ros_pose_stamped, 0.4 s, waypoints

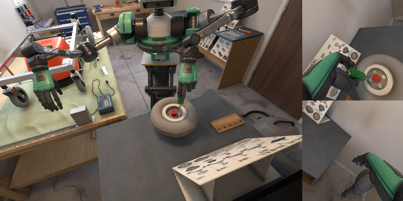R 584 -436 281, 0 0 -100, 89 46 0, 95, tips 15 -8 124, 21 102 126, 4 102 125, -12 103 122, -27 100 104. L 511 121 258, 0 0 -100, -99 14 0, 23, tips 15 -26 124, 24 -66 125, 7 -64 125, -10 -42 56, -22 -42 51. Base. Camera 1016 50 690, -72 -11 -69, -8 99 -7
right_pose: {position: {x: 0.5837, y: -0.4356, z: 0.2809}, orientation: {x: -0.519, y: -0.855, z: -0.002, w: 0.000}}
right_gripper: {position: 0.0952}
right_thumb: {thumb_x: 0.0151, thumb_y: -0.0084, thumb_z: 0.1239}
right_index: {index_x: 0.0208, index_y: 0.1018, index_z: 0.1255}
right_middle: {middle_x: 0.0041, middle_y: 0.1018, middle_z: 0.1252}
right_ring: {ring_x: -0.0123, ring_y: 0.1027, ring_z: 0.1216}
right_little: {little_x: -0.0274, little_y: 0.1005, little_z: 0.1044}
left_pose: {position: {x: 0.5109, y: 0.1206, z: 0.2576}, orientation: {x: 0.655, y: -0.756, z: -0.002, w: 0.000}}
left_gripper: {position: 0.0235}
left_thumb: {thumb_x: 0.0150, thumb_y: -0.0263, thumb_z: 0.1244}
left_index: {index_x: 0.0241, index_y: -0.0657, index_z: 0.1252}
left_middle: {middle_x: 0.0066, middle_y: -0.0639, middle_z: 0.1249}
left_ring: {ring_x: -0.0101, ring_y: -0.0425, ring_z: 0.0562}
left_little: {little_x: -0.0217, little_y: -0.0416, little_z: 0.0510}
base: {forward: 0.0000, left: 0.0000, turn_left: 0.000}

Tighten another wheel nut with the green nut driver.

right_pose: {position: {x: 0.5837, y: -0.4359, z: 0.2811}, orientation: {x: -0.519, y: -0.855, z: -0.002, w: 0.000}}
right_gripper: {position: 0.0954}
right_thumb: {thumb_x: 0.0148, thumb_y: -0.0094, thumb_z: 0.1242}
right_index: {index_x: 0.0209, index_y: 0.1024, index_z: 0.1249}
right_middle: {middle_x: 0.0041, middle_y: 0.1016, middle_z: 0.1252}
right_little: {little_x: -0.0278, little_y: 0.1019, little_z: 0.1036}
left_pose: {position: {x: 0.5122, y: 0.1210, z: 0.2592}, orientation: {x: 0.338, y: -0.941, z: 0.004, w: 0.000}}
left_gripper: {position: 0.0087}
left_thumb: {thumb_x: 0.0163, thumb_y: -0.0408, thumb_z: 0.1209}
left_index: {index_x: 0.0223, index_y: -0.0575, index_z: 0.1234}
left_middle: {middle_x: 0.0064, middle_y: -0.0589, middle_z: 0.1233}
left_ring: {ring_x: -0.0103, ring_y: -0.0426, ring_z: 0.0562}
left_little: {little_x: -0.0211, little_y: -0.0408, little_z: 0.0516}
